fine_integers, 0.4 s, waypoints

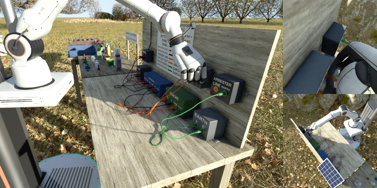R 822 -78 219, 27 29 -92, 35 -92 -18, 0, tips 23 52 154, 26 80 157, 10 64 88, -14 61 79, -31 59 72. Base. Camera 520 -806 495, 6 91 -42, 100 -7 0
82175,-7835,21938,-28223,-4693,-4648,0,2256,5163,15446,2586,8029,15704,950,6400,8842,-1421,6116,7945,-3140,5918,7166,0,0,0

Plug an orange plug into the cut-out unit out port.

82185,-7802,21887,-28224,-4575,-4551,1016,2426,4499,15450,2485,8999,15659,901,6166,10009,-1417,5774,8693,-3082,5635,7818,1,0,-5
